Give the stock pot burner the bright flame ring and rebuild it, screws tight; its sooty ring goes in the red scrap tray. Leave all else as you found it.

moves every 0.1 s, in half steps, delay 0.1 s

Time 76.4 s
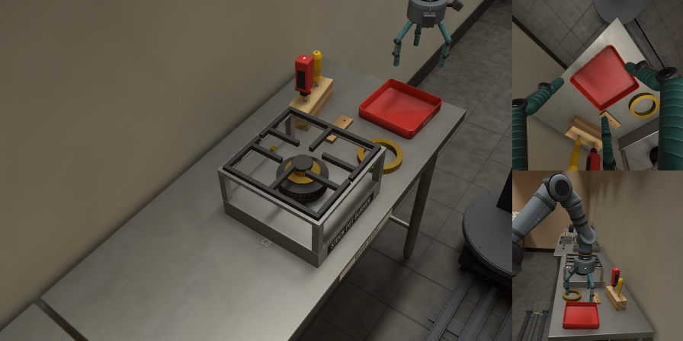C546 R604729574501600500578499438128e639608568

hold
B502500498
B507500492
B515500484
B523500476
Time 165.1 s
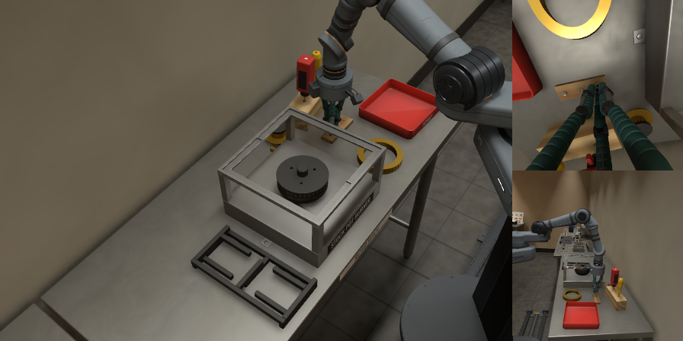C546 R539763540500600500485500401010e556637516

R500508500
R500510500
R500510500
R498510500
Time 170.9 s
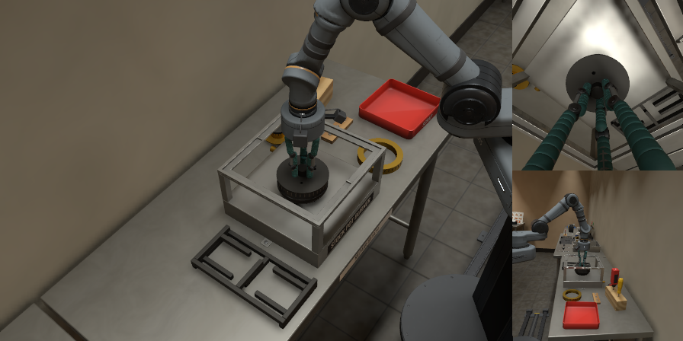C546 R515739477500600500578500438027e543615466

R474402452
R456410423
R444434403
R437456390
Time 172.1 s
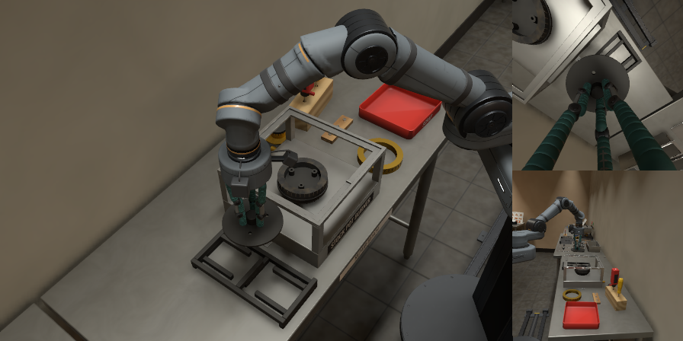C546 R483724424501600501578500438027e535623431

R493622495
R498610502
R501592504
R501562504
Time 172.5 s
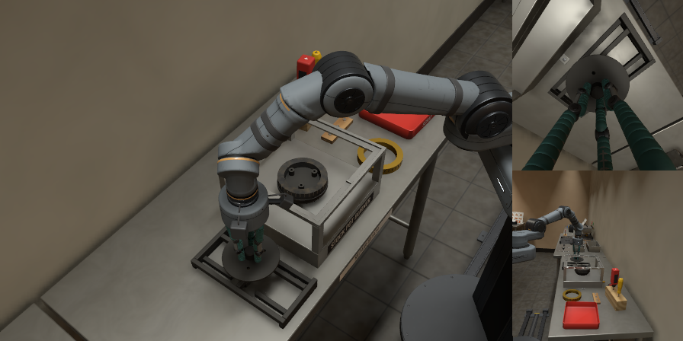C546 R481750421501600501578500438027e527640428

R499534504
R498514502
R500510502500500500518
hold
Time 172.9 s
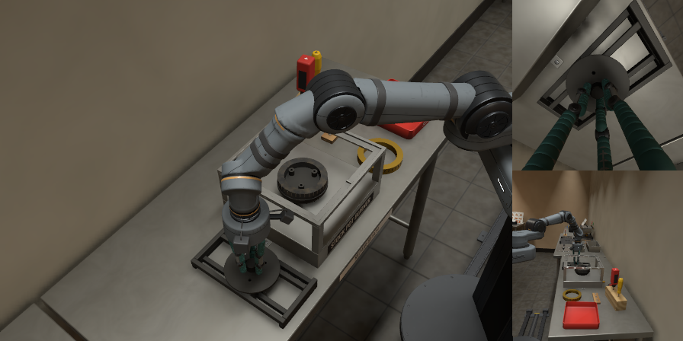C546 R481760421500600500578500438027e525647428

hold
hold
hold
hold
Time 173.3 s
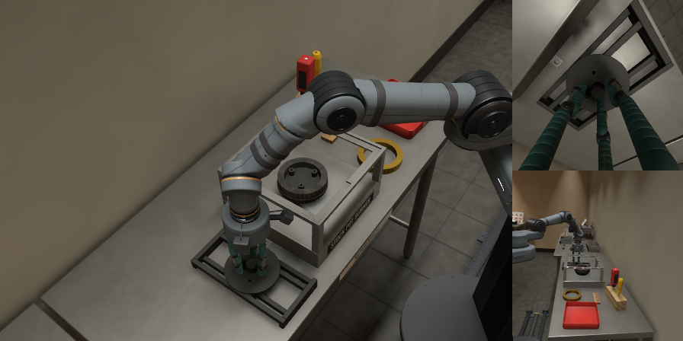C546 R481761421500600501578500438045e525648428

hold
hold
R502478500
R502450500
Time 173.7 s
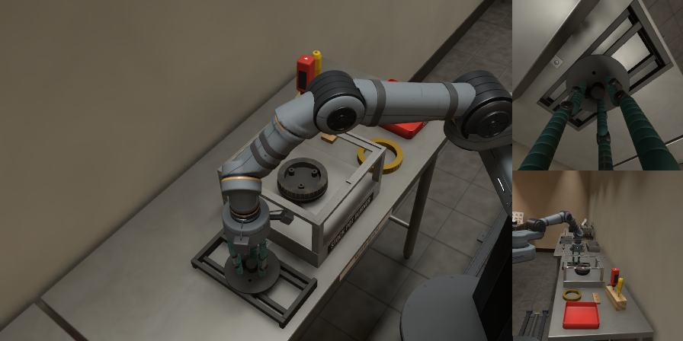C546 R481760421500600500578500438045e525648428

R500414500500508500500
R503390504500518500500
R510378518500526500500
R520382537500532498500e545416520
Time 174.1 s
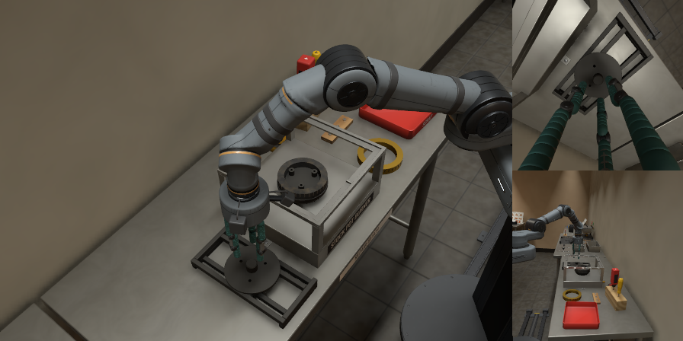C546 R482741422499600500573501431045e529635429

R534404567500538498500
R544428589500542498500
R552460608500544498500
R556486617500546498500
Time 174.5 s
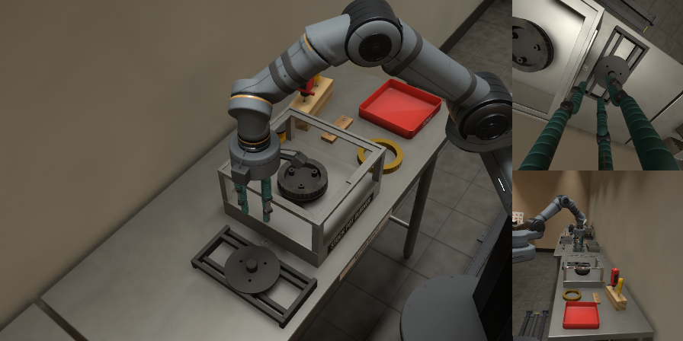C546 R489722436499600500551500414045e539618436

R558504619502546498500
R558508617502544498500
R558510617502544498500
R558512617500542498500
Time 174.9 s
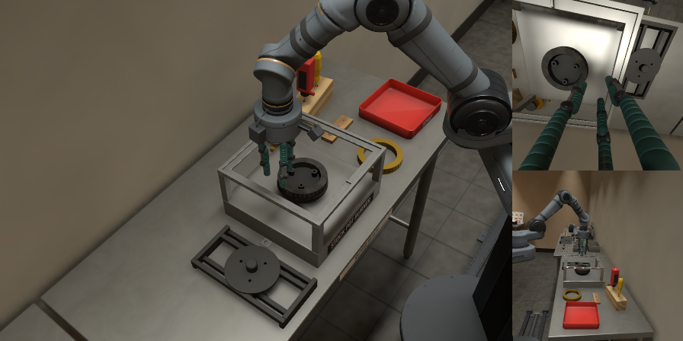C546 R501723461499600500519500402045e546611450

R558520615500538500500
R554532609502532500500
R544544589502526498500
R531552565502518498500
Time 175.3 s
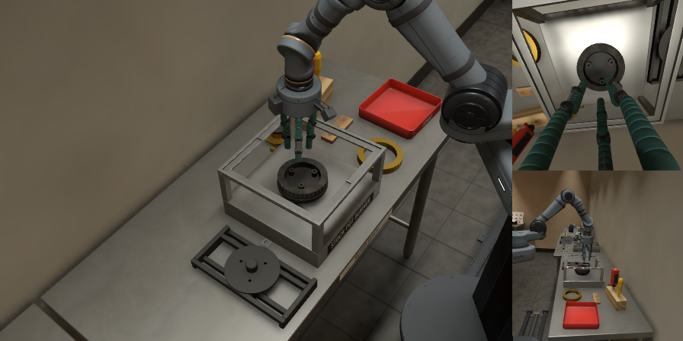C546 R513728485499600500493500400045e550610465

R517544535502510500500
R507530513
R502516502500502500500
R500510500500502500500
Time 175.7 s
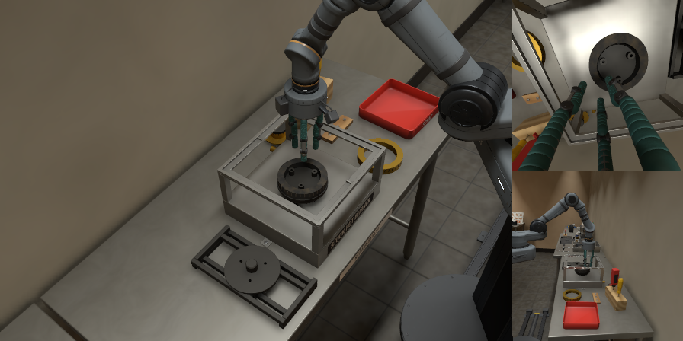C546 R517736492500600500486500401045e547614473

hold
hold
hold
hold
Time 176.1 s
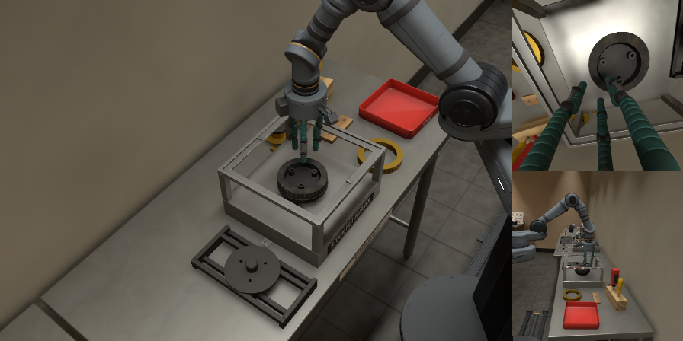C546 R517737492500600500485500401045e547615474

hold
R500518500
R500534500
R498542500
